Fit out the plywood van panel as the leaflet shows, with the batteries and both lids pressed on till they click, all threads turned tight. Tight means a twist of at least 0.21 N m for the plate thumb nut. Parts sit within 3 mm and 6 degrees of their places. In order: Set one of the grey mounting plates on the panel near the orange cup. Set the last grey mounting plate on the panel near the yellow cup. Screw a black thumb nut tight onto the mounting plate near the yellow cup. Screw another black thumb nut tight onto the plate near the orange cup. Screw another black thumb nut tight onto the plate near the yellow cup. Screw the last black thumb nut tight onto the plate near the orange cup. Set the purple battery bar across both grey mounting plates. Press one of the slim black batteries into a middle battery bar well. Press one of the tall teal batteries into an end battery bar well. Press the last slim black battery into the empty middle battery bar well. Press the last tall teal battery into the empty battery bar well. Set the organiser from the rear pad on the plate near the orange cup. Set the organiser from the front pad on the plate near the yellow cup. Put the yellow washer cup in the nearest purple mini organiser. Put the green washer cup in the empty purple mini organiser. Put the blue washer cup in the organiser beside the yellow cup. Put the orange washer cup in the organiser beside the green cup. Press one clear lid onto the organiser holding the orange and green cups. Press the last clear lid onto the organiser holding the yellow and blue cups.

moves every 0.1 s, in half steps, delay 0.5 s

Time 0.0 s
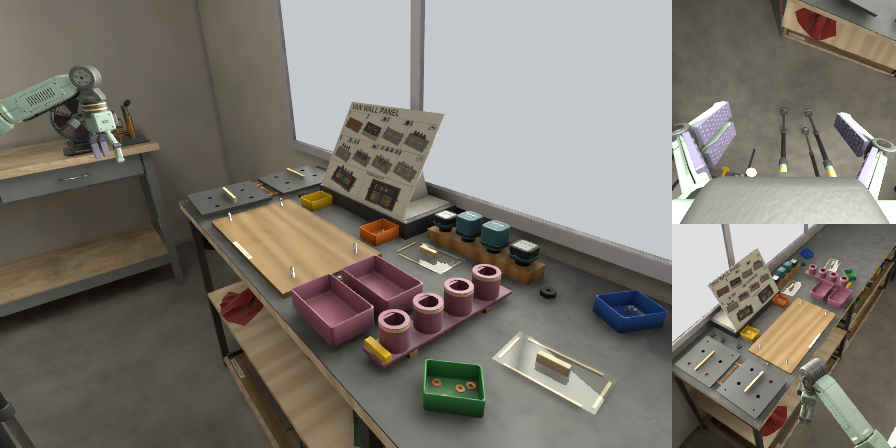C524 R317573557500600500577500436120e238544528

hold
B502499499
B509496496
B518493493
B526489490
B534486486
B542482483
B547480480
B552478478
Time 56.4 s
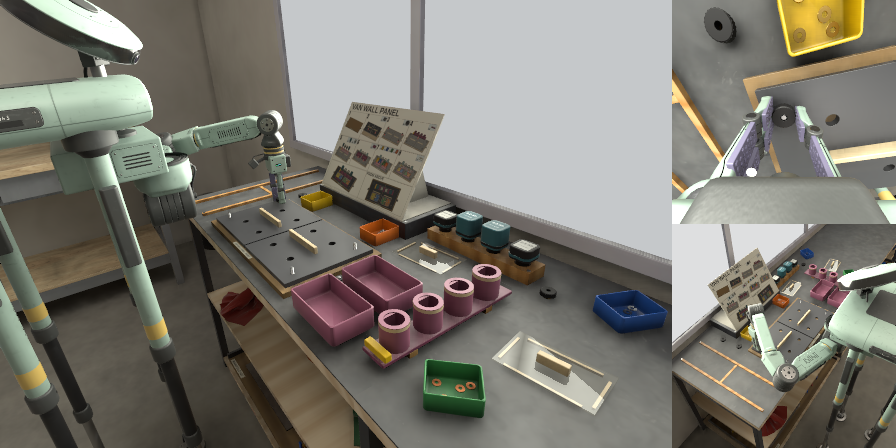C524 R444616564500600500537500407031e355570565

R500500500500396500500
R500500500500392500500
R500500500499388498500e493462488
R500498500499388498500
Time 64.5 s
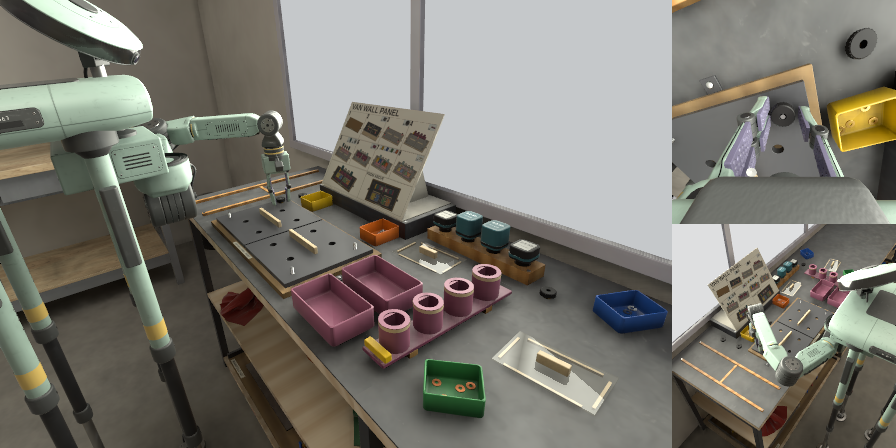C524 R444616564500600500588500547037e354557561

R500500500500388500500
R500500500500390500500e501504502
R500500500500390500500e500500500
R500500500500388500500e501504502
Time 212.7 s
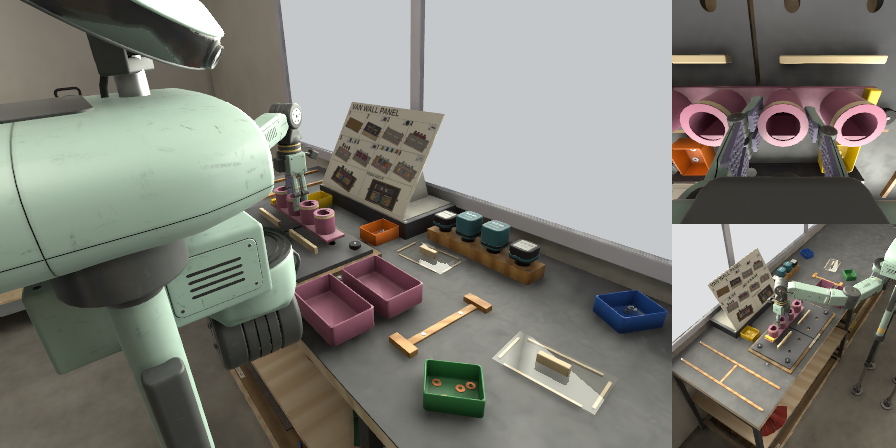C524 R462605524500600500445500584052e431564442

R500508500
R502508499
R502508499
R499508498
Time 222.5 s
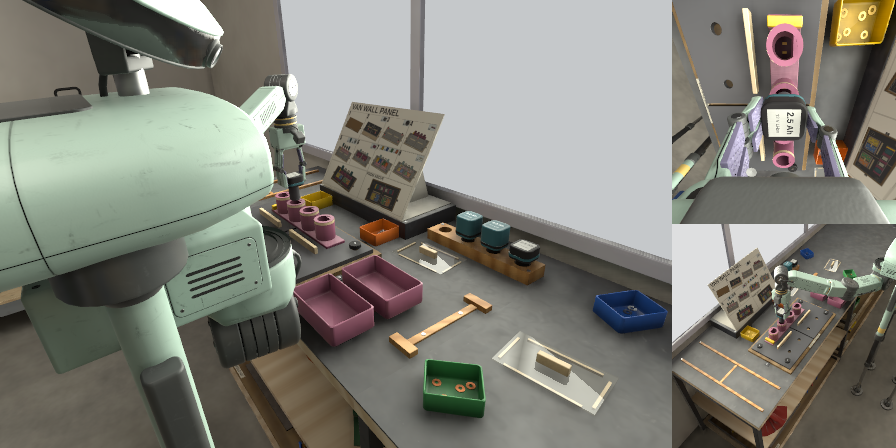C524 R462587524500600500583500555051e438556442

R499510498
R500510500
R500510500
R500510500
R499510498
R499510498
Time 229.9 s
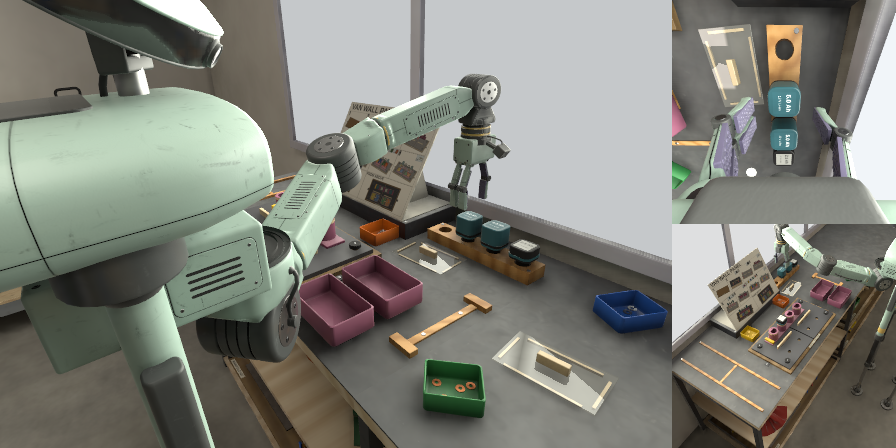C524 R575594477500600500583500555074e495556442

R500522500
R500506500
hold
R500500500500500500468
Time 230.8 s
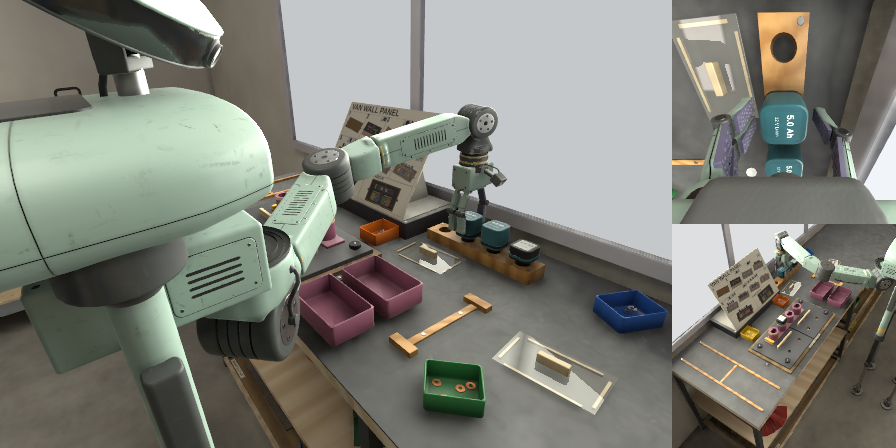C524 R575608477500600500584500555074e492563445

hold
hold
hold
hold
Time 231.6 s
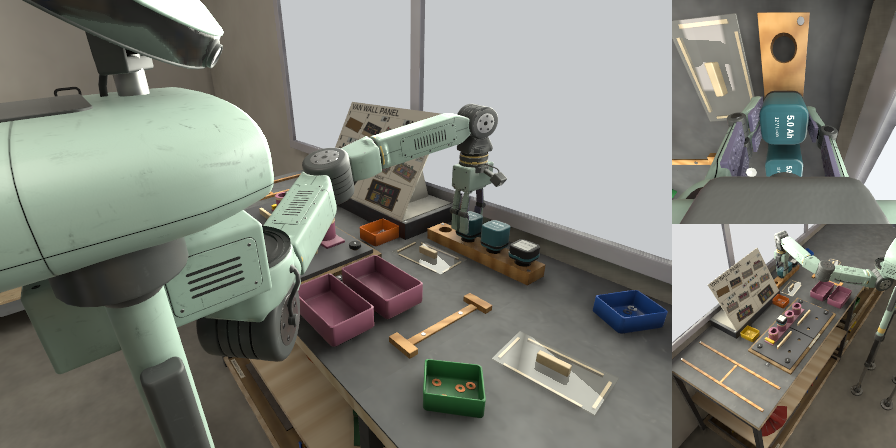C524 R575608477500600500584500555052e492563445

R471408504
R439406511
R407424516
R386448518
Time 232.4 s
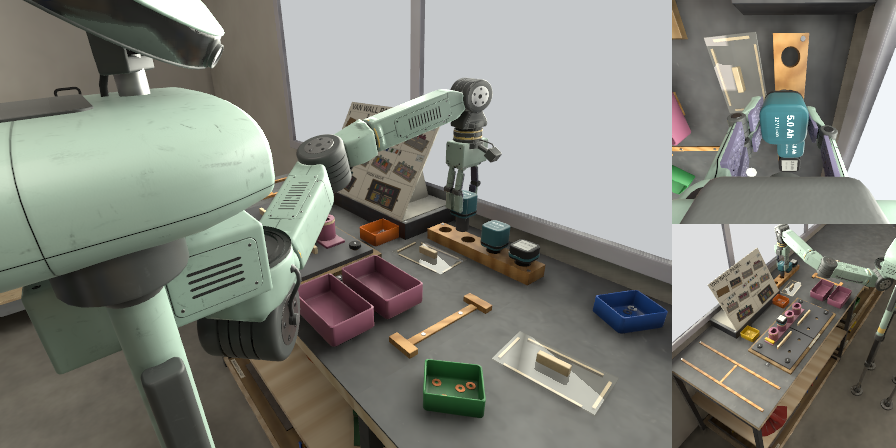C524 R566589478500600500584500554051e483553444

R372480520
R371486523
R374494521
R378500520e412492466
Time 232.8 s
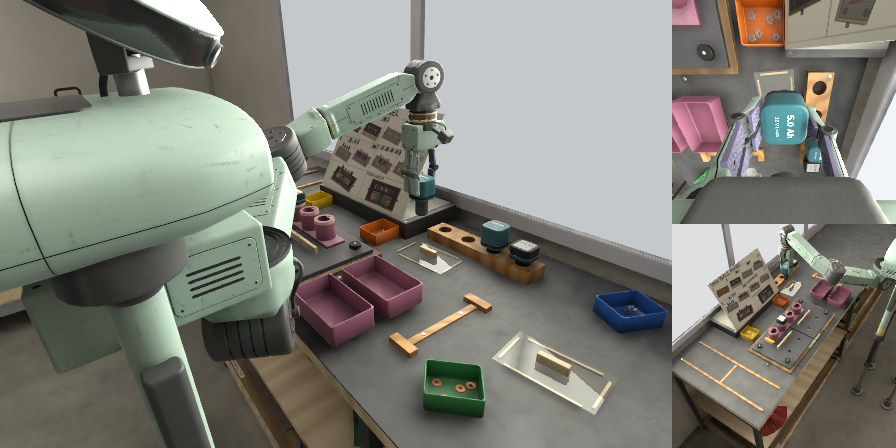C524 R535581483500600500584499554051e459550444

R386508518e422490464
R404512515500498500500e435504471
R433520511e455512482
R457524507
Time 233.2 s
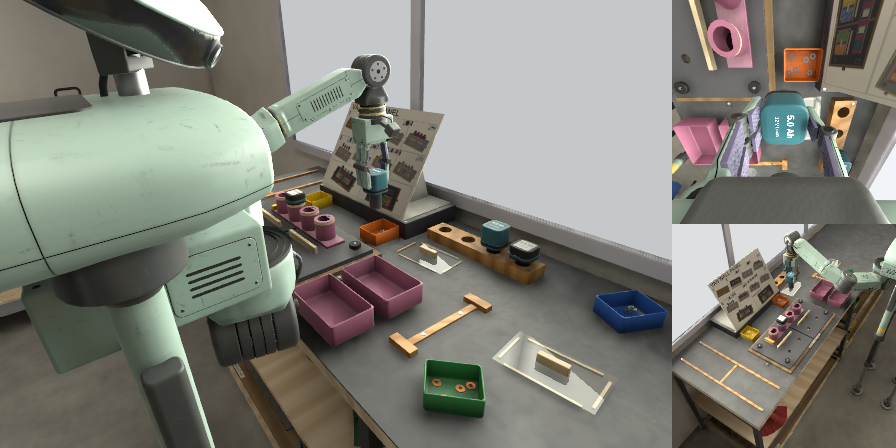C524 R511578487501600500584499555051e438550440

R478516505
hold
hold
hold
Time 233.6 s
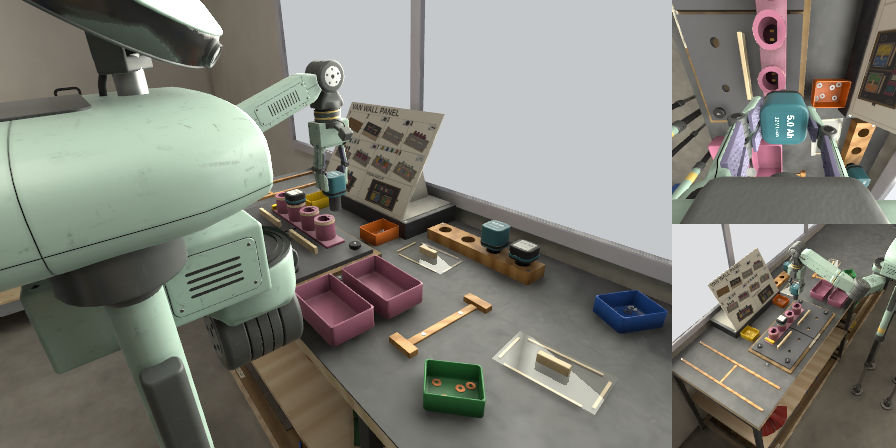C524 R488580490501600500583499555051e423551433

R499500498
R499504498
R500508500
R500508500
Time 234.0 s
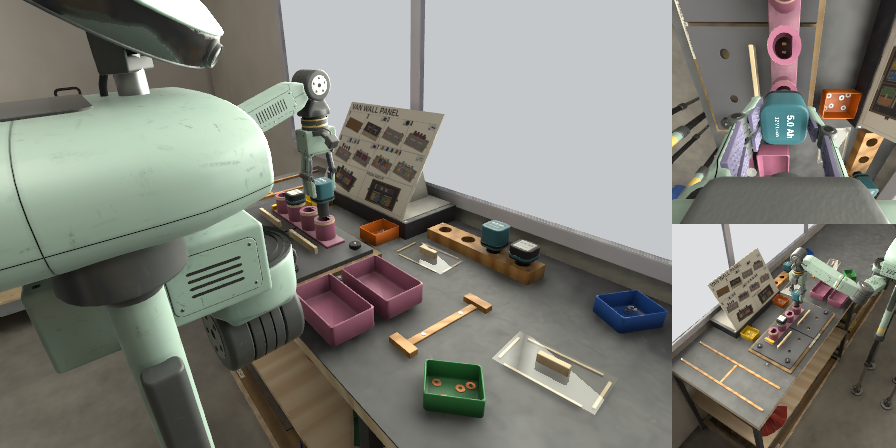C524 R484584491500600500583500555051e421552433

R500508500
R500508500
R502508499
R502510499
R500508500
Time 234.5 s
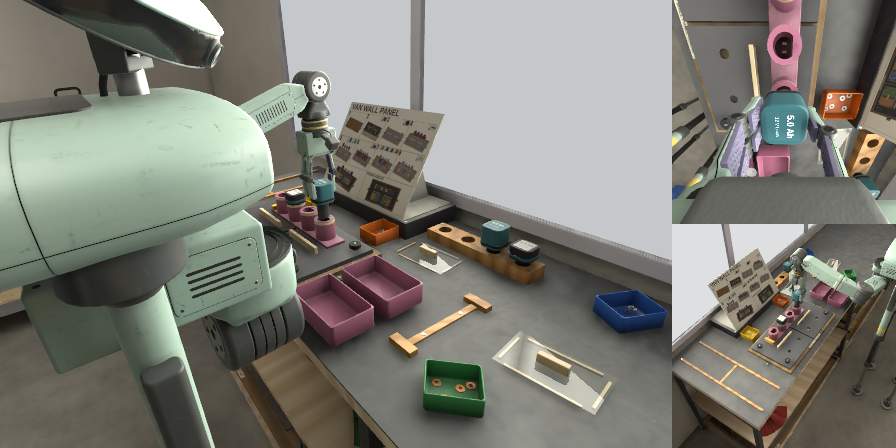C524 R484585491500600500583500555051e420553433

R499508498
R499508498
R500508500
R500508500
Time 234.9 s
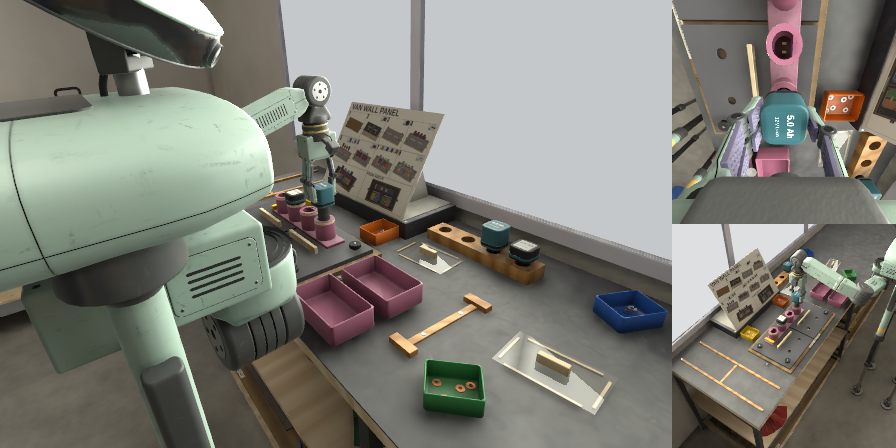C524 R484588491500600500583500555051e420554433

R500508500
R500508500
R500508500
R500508500
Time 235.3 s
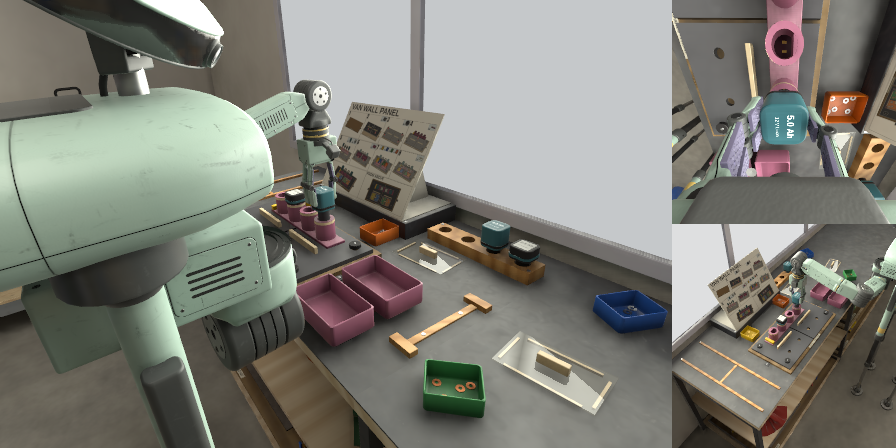C524 R484590491500600500583500555051e419555433

R500508500
R500508500
R499508498
R499508498
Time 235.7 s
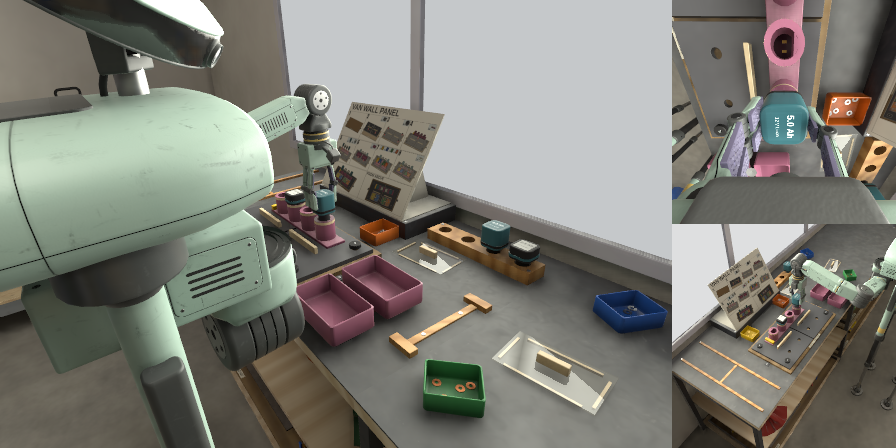C524 R484593491500600500583500555051e419556433

R500508500
R500508500
R500508500
R500512500
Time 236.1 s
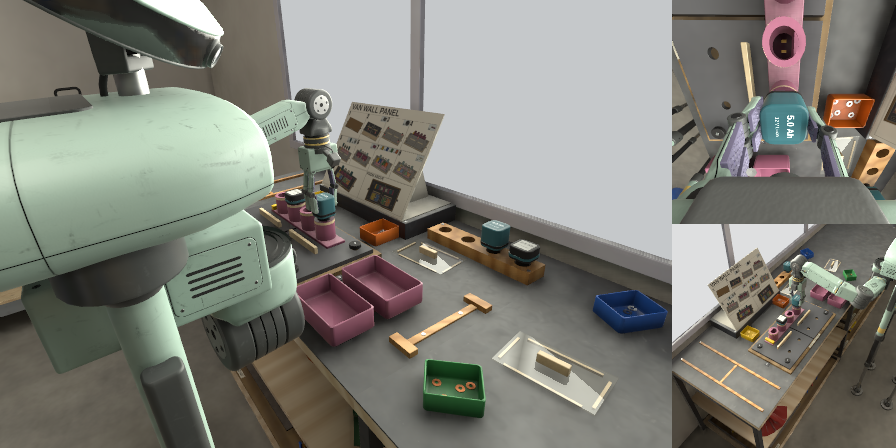C524 R484595491500600500583500555051e418558433

R500516500498500501500
R500522500
R500526500
R500530500
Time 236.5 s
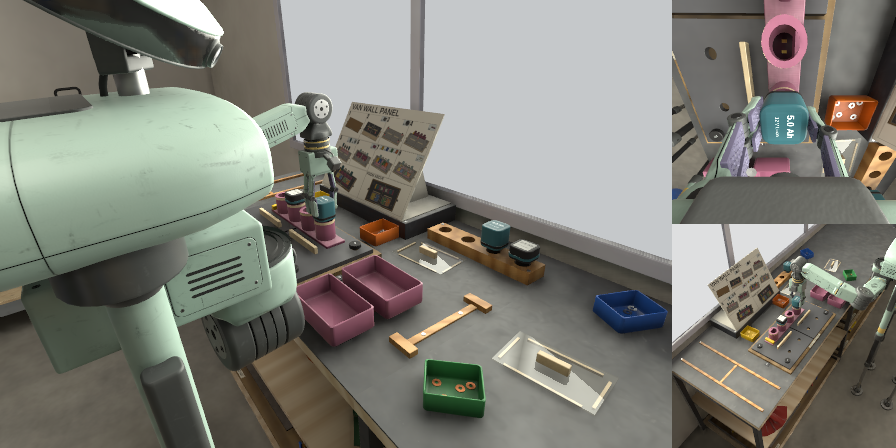C524 R484596491500600500583500555051e418558433

R501500502500500500500
R500498500500500500500
hold
hold
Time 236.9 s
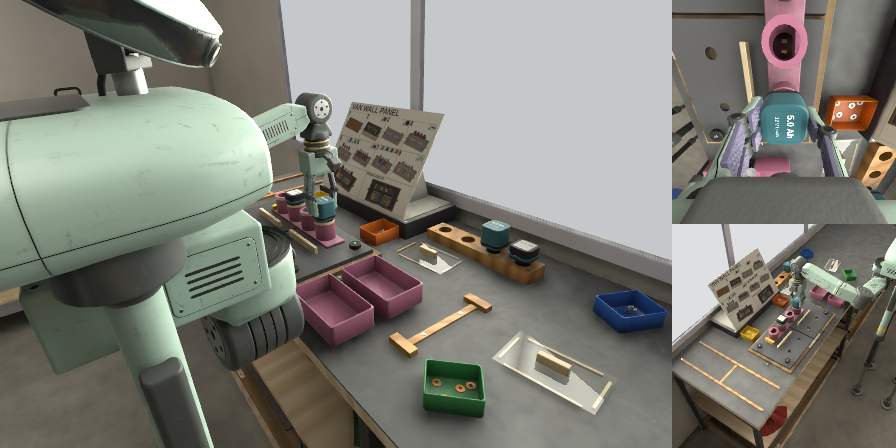C524 R484596491500600501583499555051e418559434

hold
hold
R502500499500500500514
R502502499
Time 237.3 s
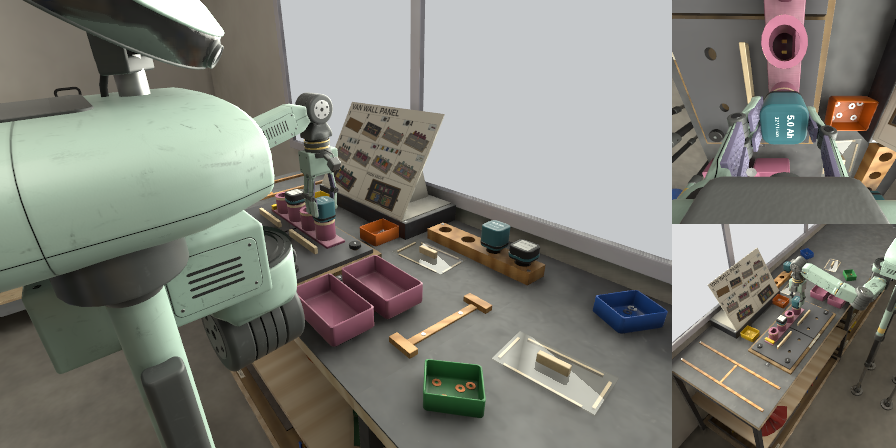C524 R484597491500600501583500555051e418559433

hold
R498500501498500501500
R498500501
hold
hold
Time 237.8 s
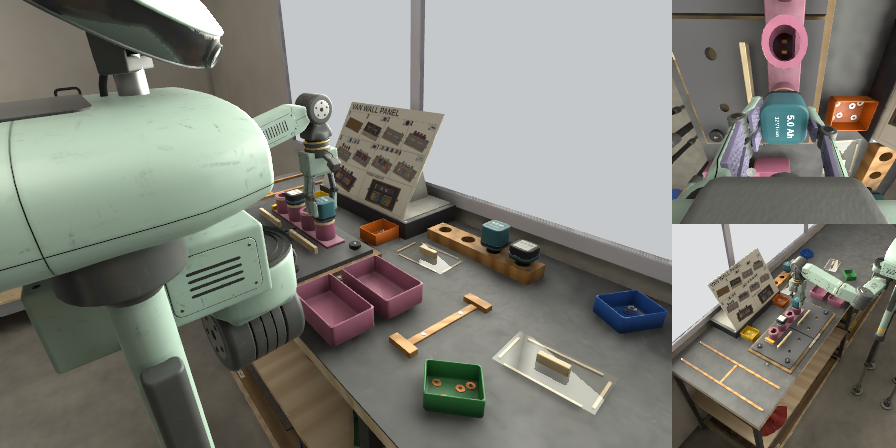C524 R484597491500600501583500555057e418558433

R500494500
R500466500
R506436498500500500509
R527418486
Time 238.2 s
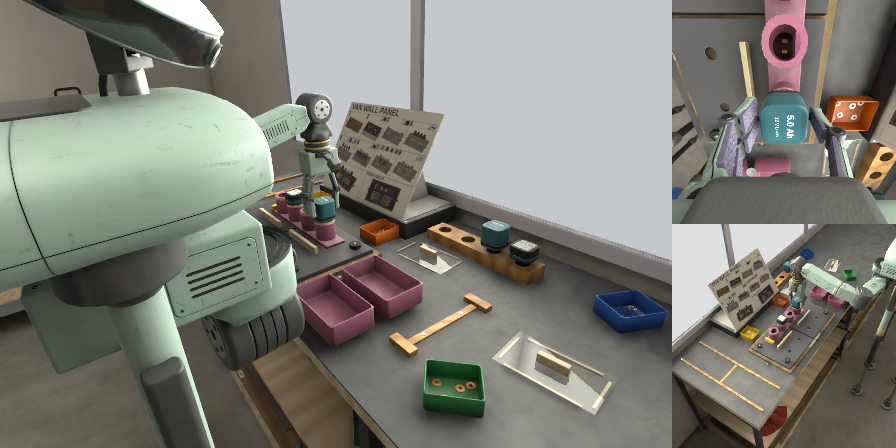C524 R484597491500600500583500555066e418558434

R553420477
R585448466
R609480454
R618504450
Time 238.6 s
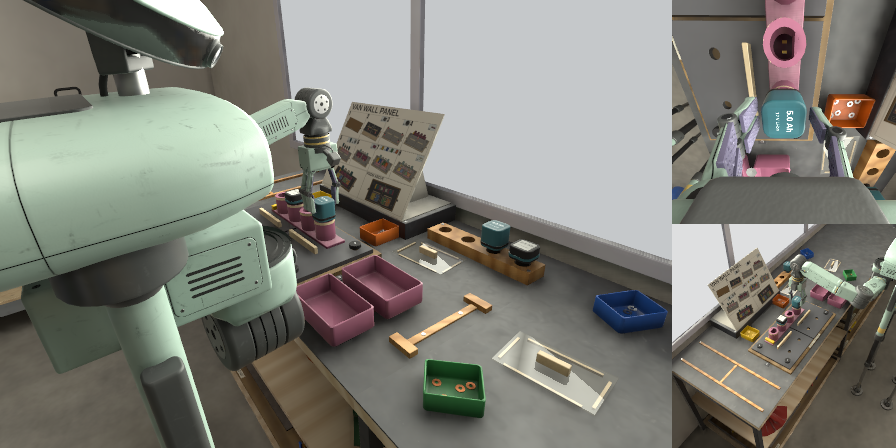C524 R484590491500600500583500555066e420555434

R620514449
R620516449
R618516450
R618518450
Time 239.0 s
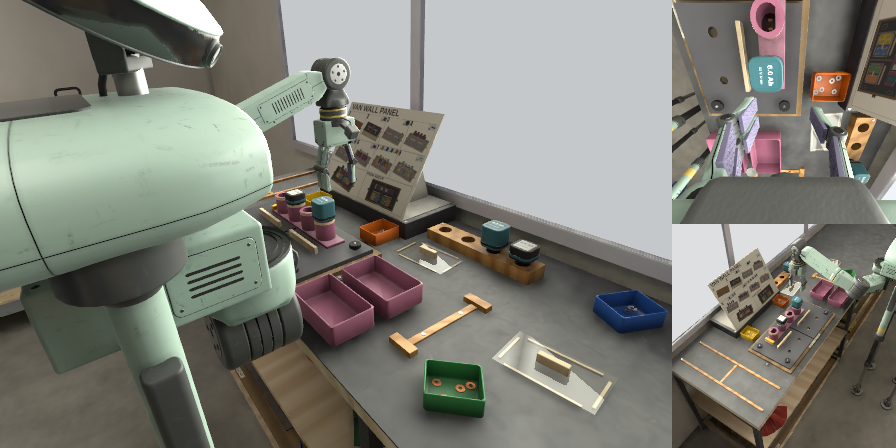C524 R505578482500600500583500555075e431547436

R620520451
R617522452
R618526450
R616528450
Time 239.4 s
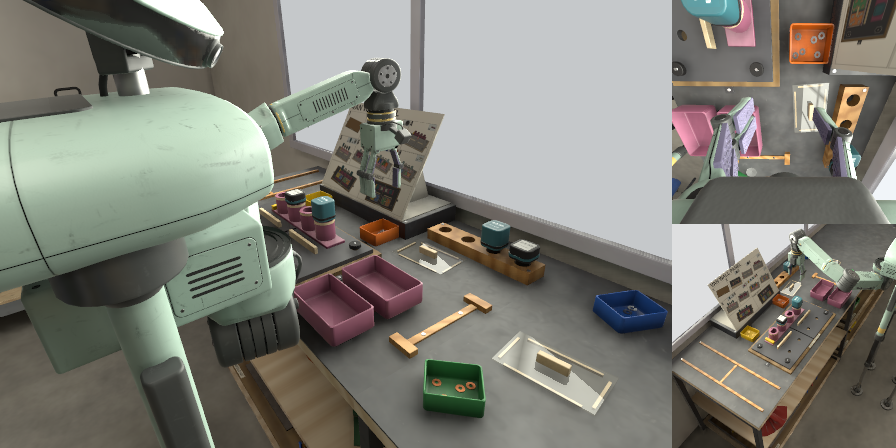C524 R531582471499600500583501555075e448546441

R617528452
R617528452
R612530452
R599528458
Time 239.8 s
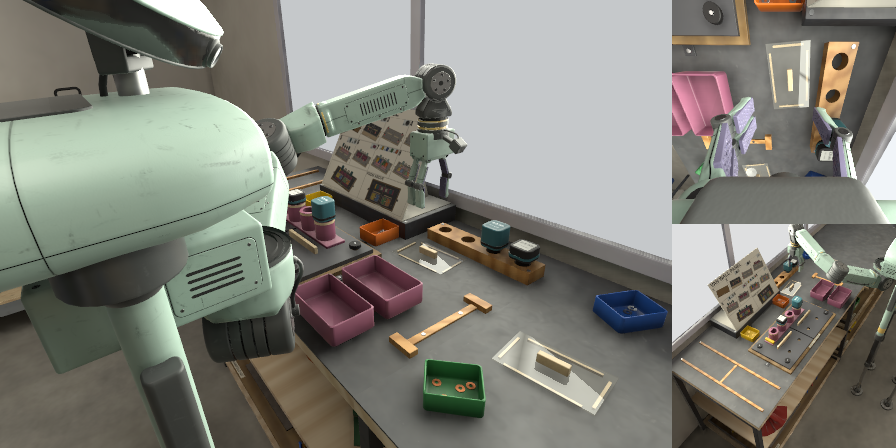C524 R554586462499600499583501555075e469547443

R587526465
R567522474
R545520483
R521512493
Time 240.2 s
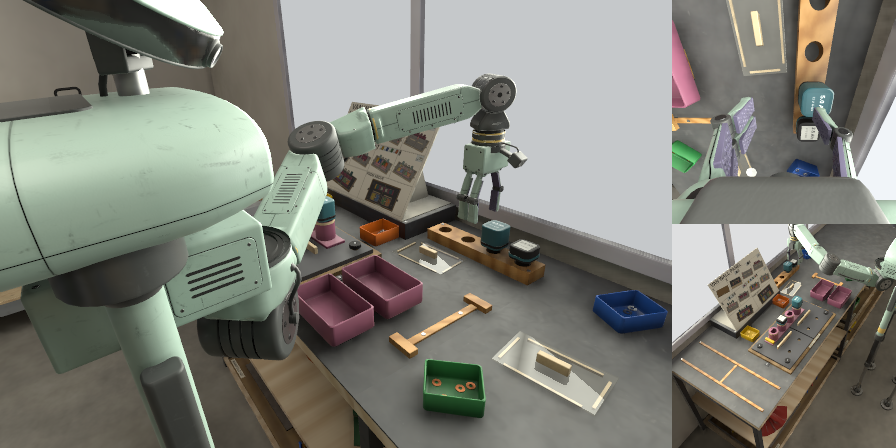C524 R579592452499600499583501555075e492550440

R506504499
hold
hold
hold
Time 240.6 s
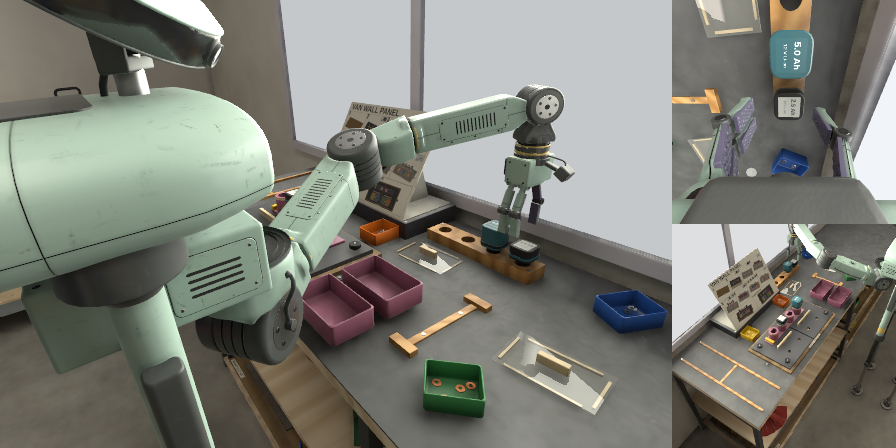C524 R595597445499600500583501555075e507553435

R500520500
R501542502
R501550502
R500546500
R500540500
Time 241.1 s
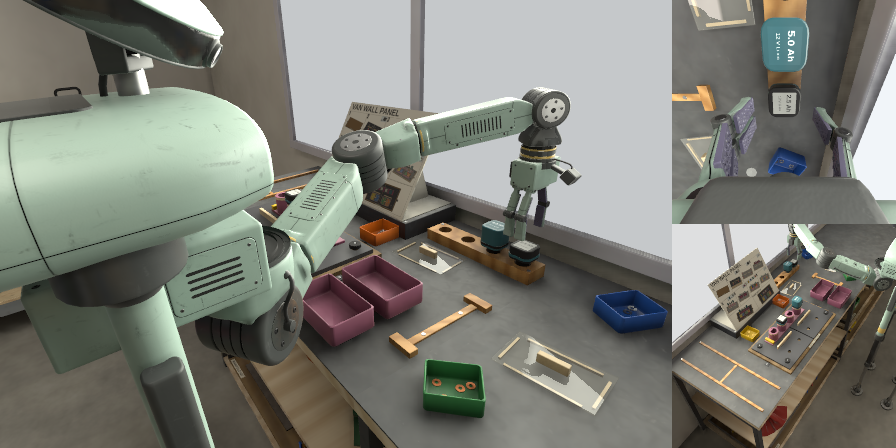C524 R596598445500600500583500555075e508554435

R500534500
R500520500
hold
R500500500
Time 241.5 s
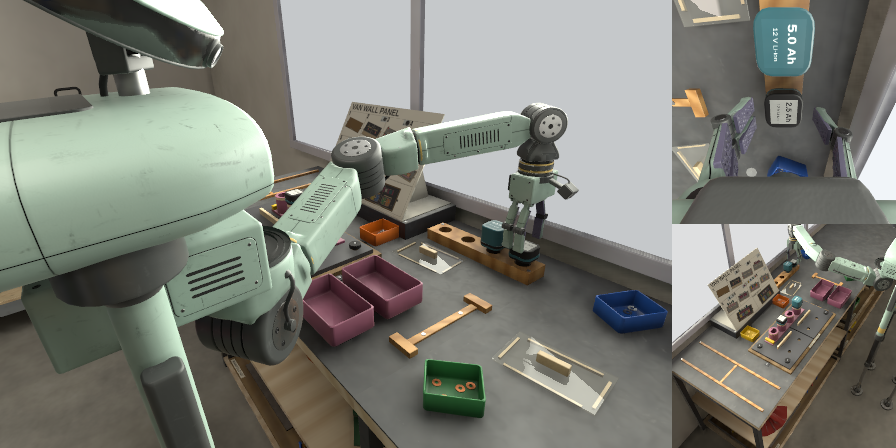C524 R596608445500600500583500555075e507558437

R500500500500500500467
hold
hold
hold
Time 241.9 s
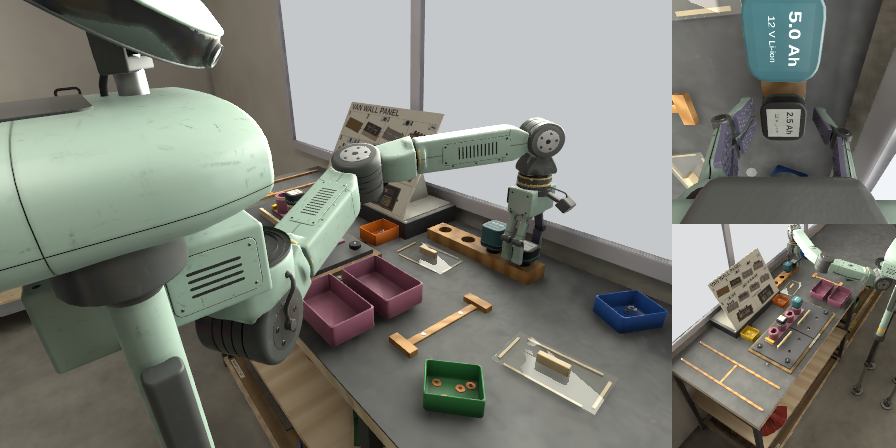C524 R596612445500600500583500555075e506560438

hold
hold
hold
hold
hold
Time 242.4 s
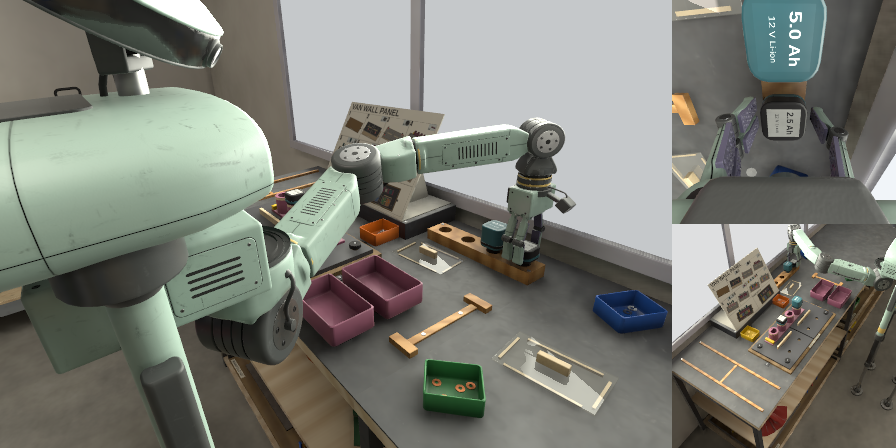C524 R596612445500600500583500555056e506560438

hold
hold
hold
R500466500
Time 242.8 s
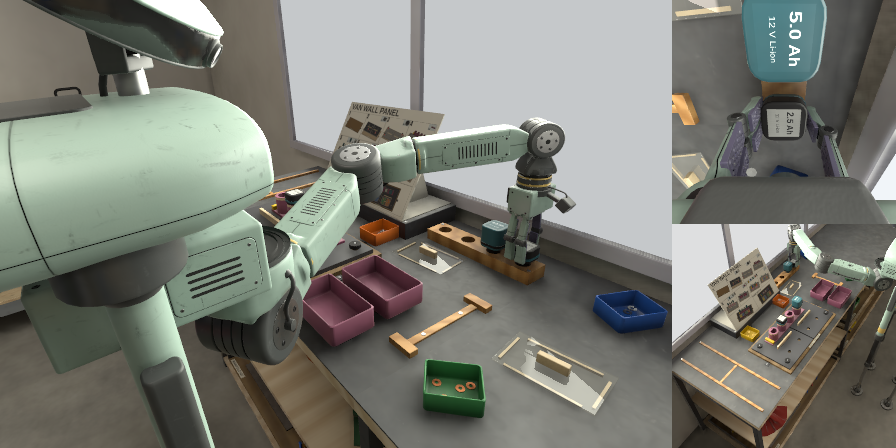C524 R596612445500600500583500555052e506560438

R500430500
R493400503
R485386506
R473382514
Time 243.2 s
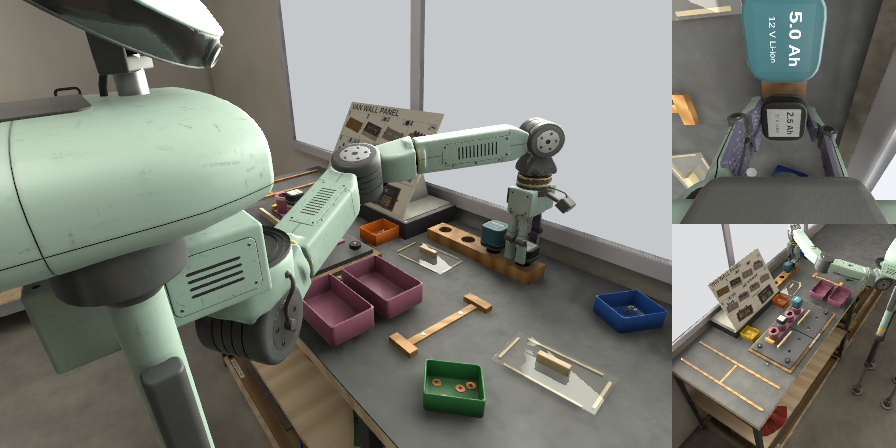C524 R596612445500600500583500555051e506560438

R457390523
R426420540
R402458551
R390478558
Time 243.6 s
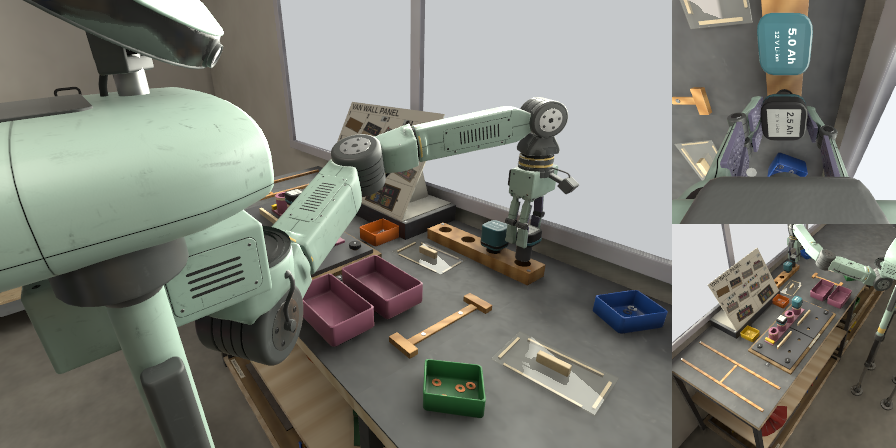C524 R594592446500600500583500555051e507551434

R386484559e395484525
R384486560
R384488560
R384488560
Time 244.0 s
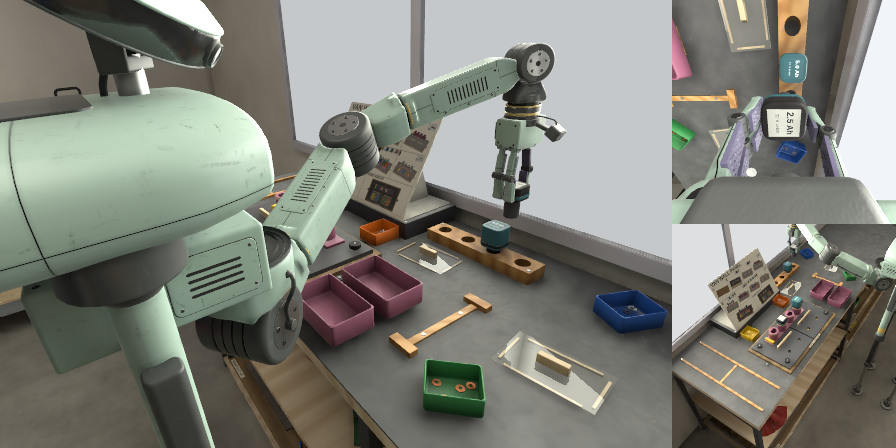C524 R582575452500600500583500555051e495543436

R386488559
R386488559
R386492559
R386494559
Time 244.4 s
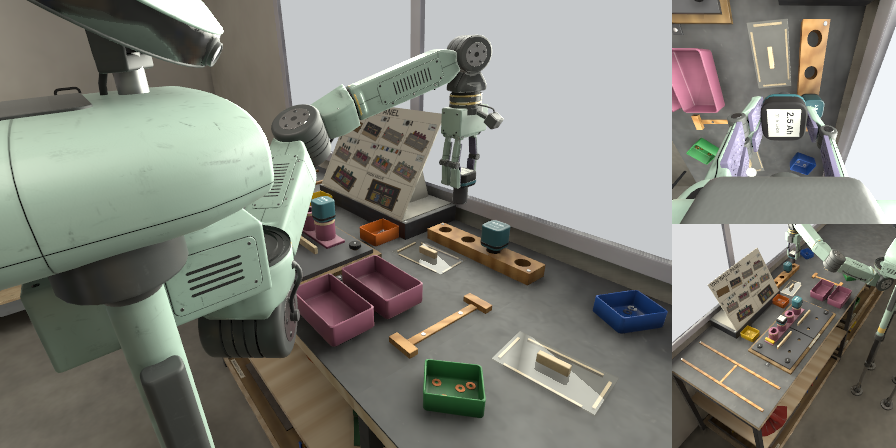C524 R557572465500600500583500555051e473541440

R388496559
R386496559
R388498559
R388502559e454518494
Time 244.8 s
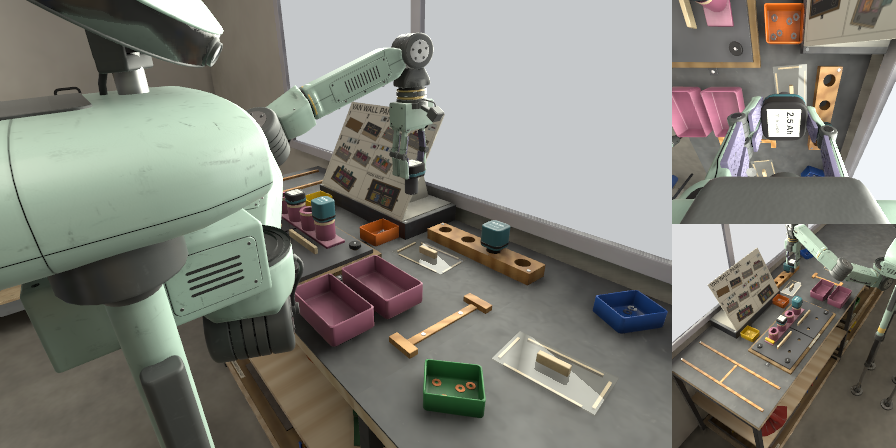C524 R532569478500600500583500555051e454541440

R386508559
R394518556
R402530551
R427554538
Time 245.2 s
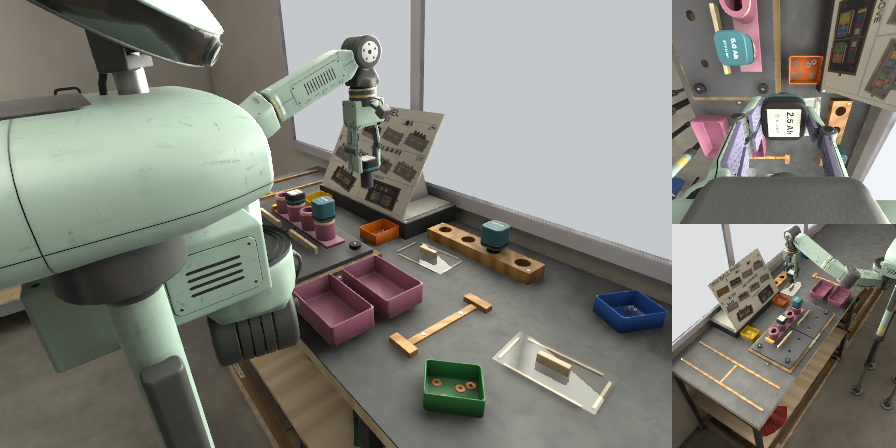C524 R504568492500600499583500555051e441543438

R456572523
R478568514
R490548507
R496526502
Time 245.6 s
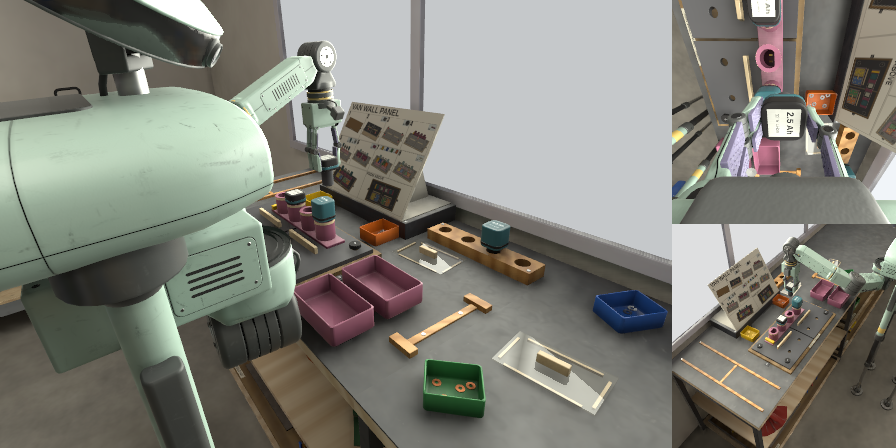C524 R483571503500600499583500555051e432548437

hold
hold
hold
R500502500
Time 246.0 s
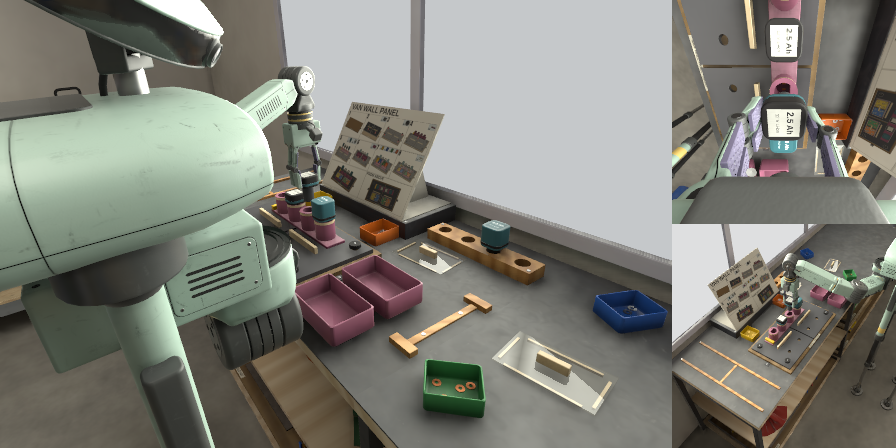C524 R473585507500600500583500555051e426555437

R500506500e496494495
R500510500e495490493
R502508499e497488493
R500508500
R500508500
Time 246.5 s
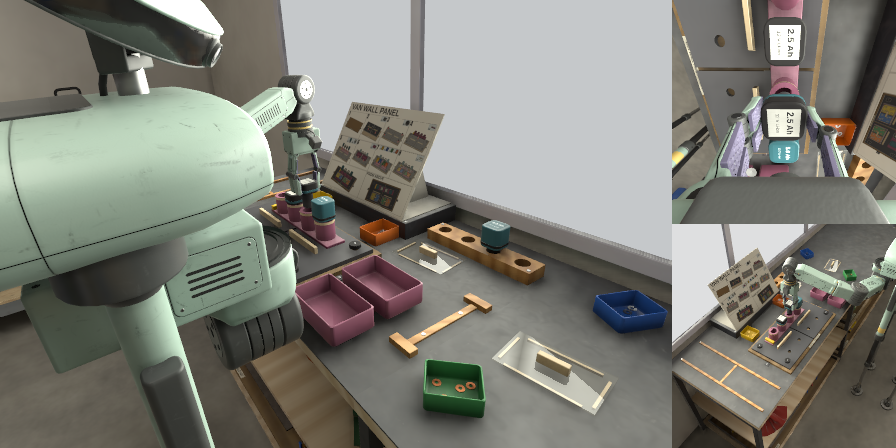C524 R473588508500600500583500555051e425556437

R500512500
R500512500
R500510500
R500508500
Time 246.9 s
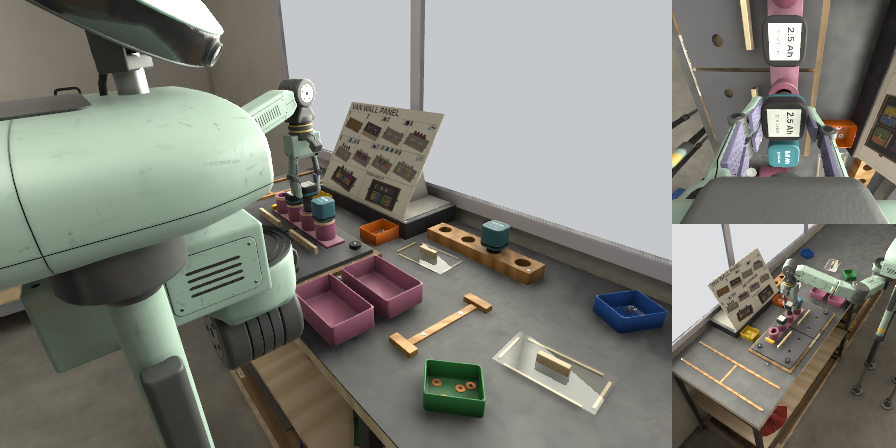C524 R473590508500600500583500555051e425554436

R500508500
R499510498
R499510498
R500510500
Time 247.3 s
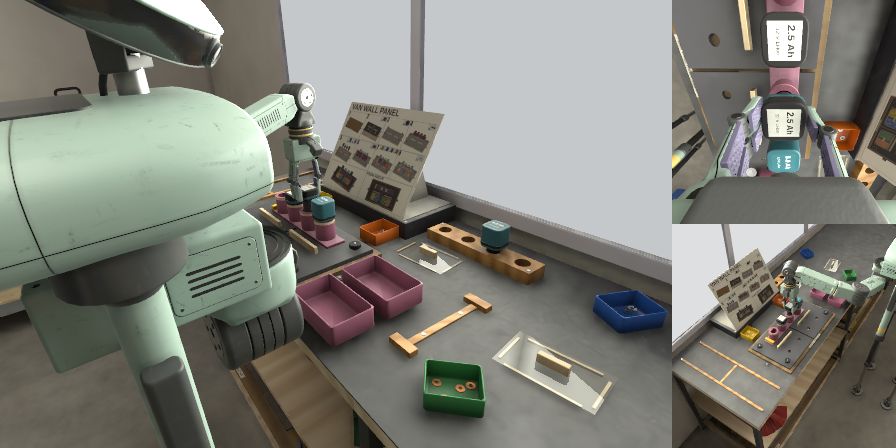C524 R473593508500600500583500555051e424555436

R500510500
R500510500
R500510500
R500510500
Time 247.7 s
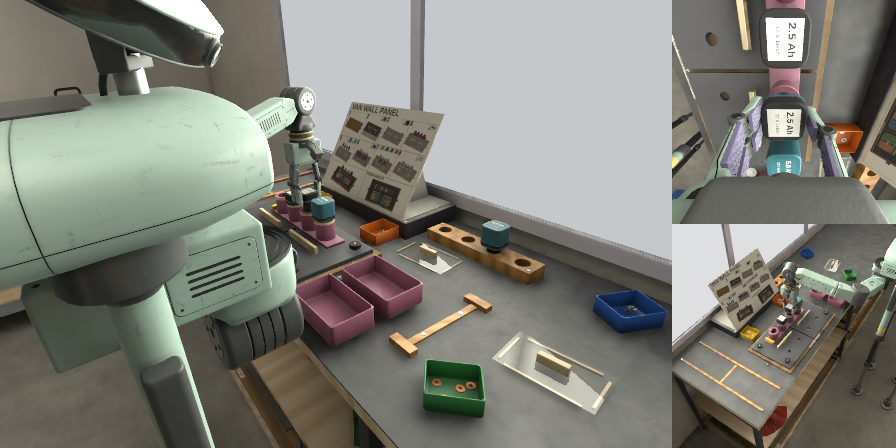C524 R473595507500600500583500555051e423556436

R500510500
R500508500
R500510500
R500510500
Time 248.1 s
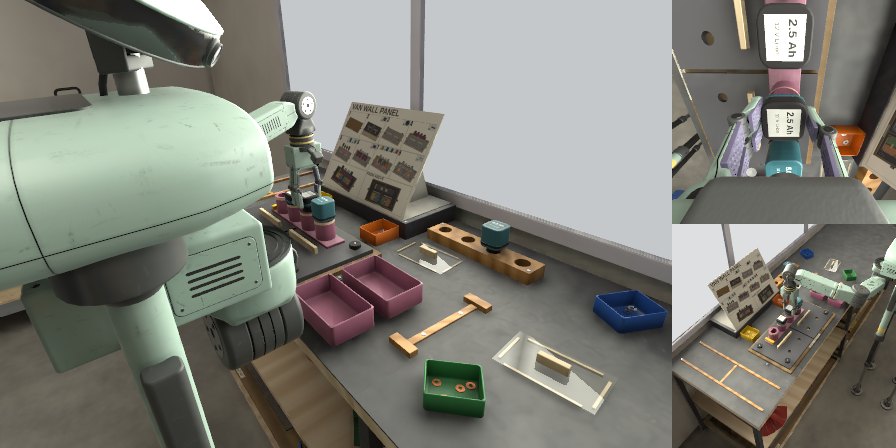C524 R473597507500600500583500555051e423558436

R500510500
R500510500
R500514500
R500520500
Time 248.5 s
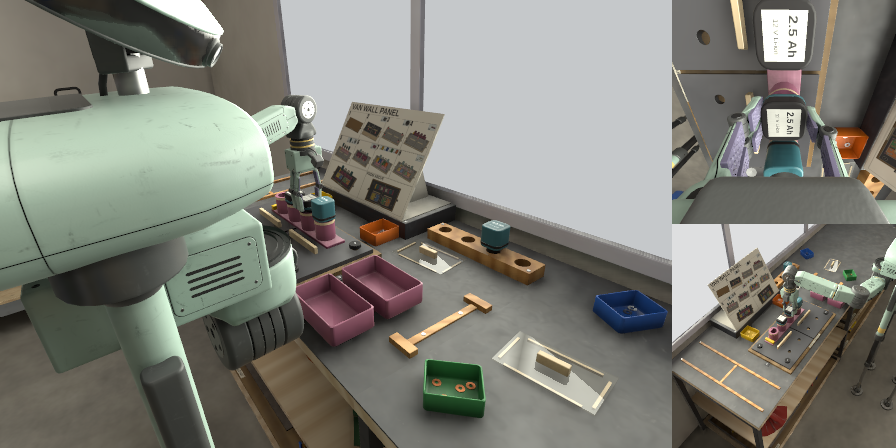C524 R473600508500600500583500555051e422559436

R500524500
R500528500
R500534500
R500538500
R501502502498500501500
hold
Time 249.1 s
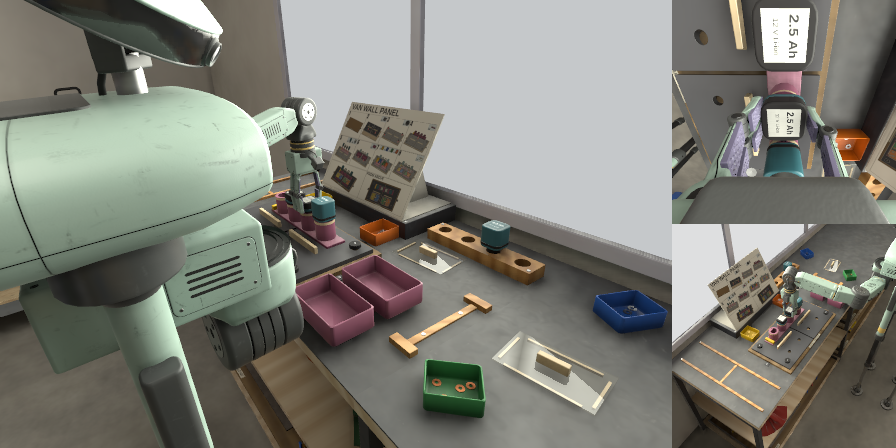C524 R473600507500600500583500555051e422559436

hold
hold
hold
hold
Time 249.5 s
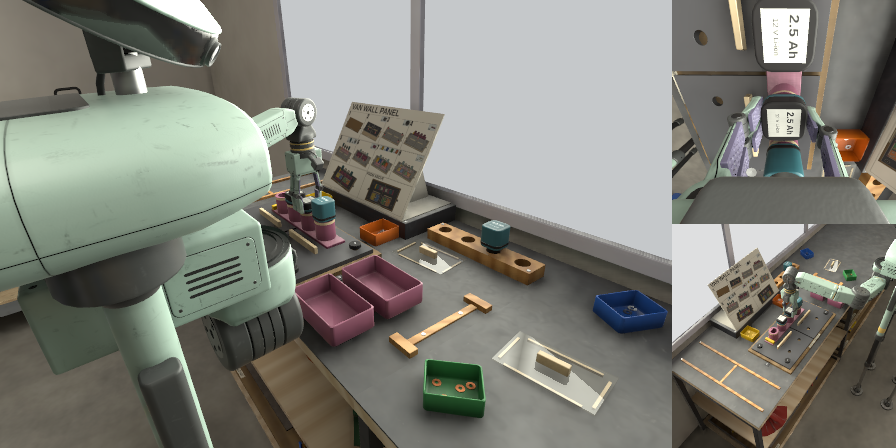C524 R473601508500600500583500555051e422559436

R499502498500500500515
hold
hold
hold
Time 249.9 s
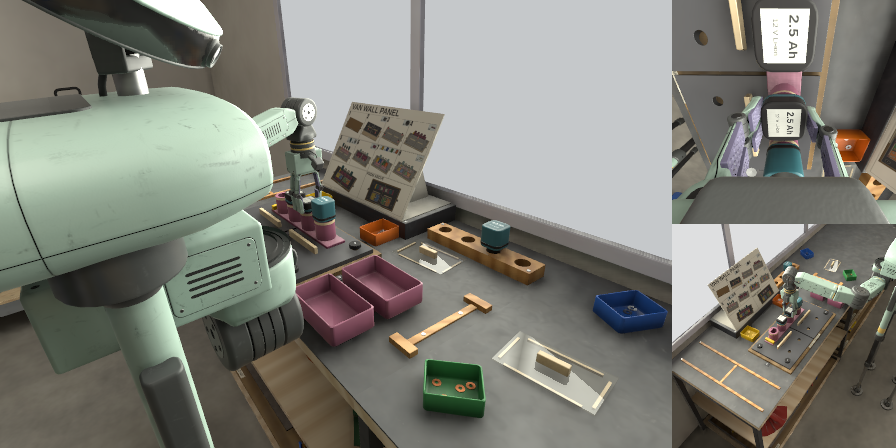C524 R473601508500600500583500555051e422559436

hold
hold
hold
hold
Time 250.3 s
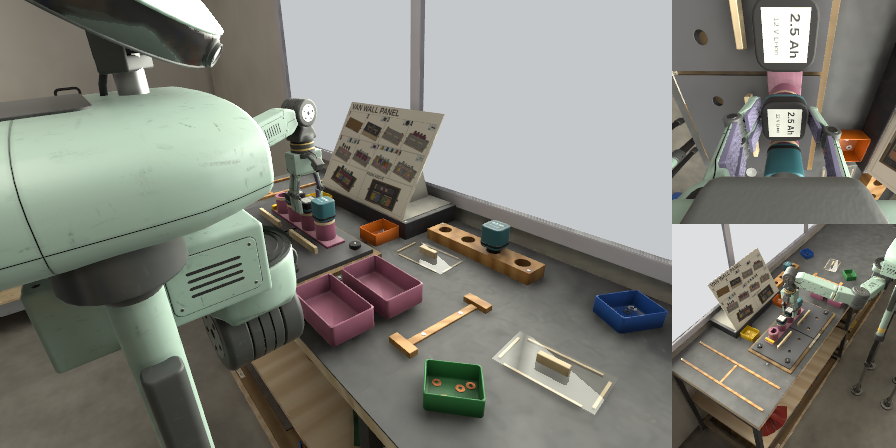C524 R473601507500600500583500555066e421559436

R502466499
R506428498500500500508
R524400490
R548400480
R579430466
R605464455
